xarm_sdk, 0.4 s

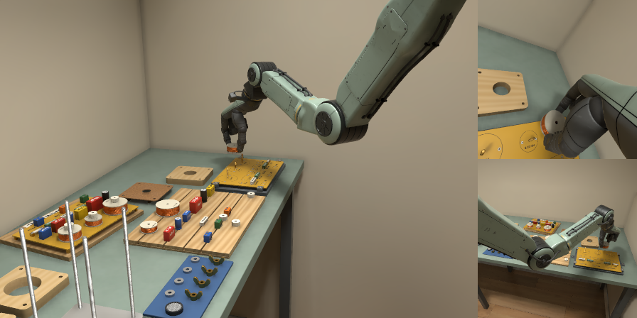R 659 -391 97, 0 1 -100, 85 -53 -1, 27, tips 19 25 148, 19 87 150, 8 54 76, -13 51 67. Camera 57 906 503, 39 -87 -30, -91 -41 -1
arm.set_servo_cartesian([659.2, -391.2, 96.8, -179.5, -0.3, 57.8])
arm.set_gripper_position(198)
arm.move_thumb(19.5, 24.8, 148.4)
arm.move_index(19.4, 87.5, 149.6)
arm.move_middle(8.2, 54.0, 76.0)
arm.move_ring(-13.4, 51.4, 67.4)

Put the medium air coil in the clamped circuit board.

arm.set_servo_cartesian([653.8, -438.3, 78.9, -179.8, -0.1, 57.7])
arm.set_gripper_position(83)
arm.move_thumb(20.3, 34.5, 146.8)
arm.move_index(20.7, 77.7, 147.8)
arm.move_middle(8.2, 53.2, 76.7)
arm.move_ring(-13.4, 51.0, 67.6)
